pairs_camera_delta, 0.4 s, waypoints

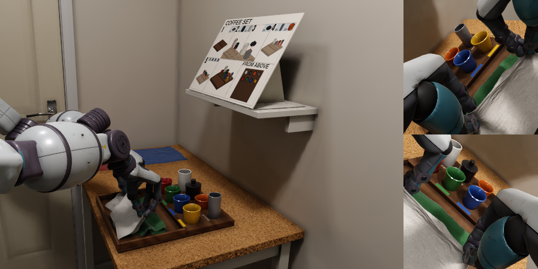R -175 227 1017, -5 97 26, 75 -14 64, 0, tips 21 49 153, 26 63 154, 6 61 153. L -248 187 1152, -4 97 25, -100 -3 -3, 0, tips 21 -47 153, 30 -63 155, 6 -61 153. Base. Camera 570, 4 -97 -26

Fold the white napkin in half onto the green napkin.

R: position x=+2 y=+1 z=+0 rotation rx=-0.1 ry=+0.1 rz=-0.2 thumb thumb_x=+5 thumb_y=+27 thumb_z=-12 index index_x=+3 index_y=-18 index_z=-8 middle middle_x=+1 middle_y=-7 middle_z=-4 | L: position x=+2 y=+0 z=+3 rotation rx=+0.0 ry=+0.1 rz=-0.2 thumb thumb_x=+3 thumb_y=-28 thumb_z=-11 index index_x=-1 index_y=+22 index_z=-10 middle middle_x=+1 middle_y=+7 middle_z=-4 | base forward=+0 left=+0 turn_left=+0.0
